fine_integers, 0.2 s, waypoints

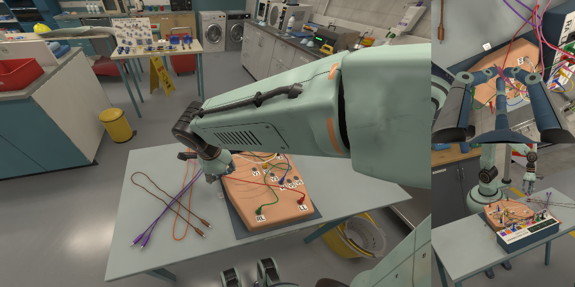R 345 107 151, 19 -27 -94, 62 -72 33, 12, tips 0 -20 147, 12 2 146, -10 0 145. Base. Head -13 46. Camera 56 192 587, 68 -16 -72, -22 -97 0
34462,10657,15071,26423,9754,1234,1166,0,-1966,14662,1154,244,14617,-1003,25,14494,0,0,0,-2245,7988

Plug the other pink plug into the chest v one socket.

35484,7522,15926,25025,9089,1810,53,0,-1982,14667,-403,-23,13861,448,-40,13753,-7,2,0,-2234,7992
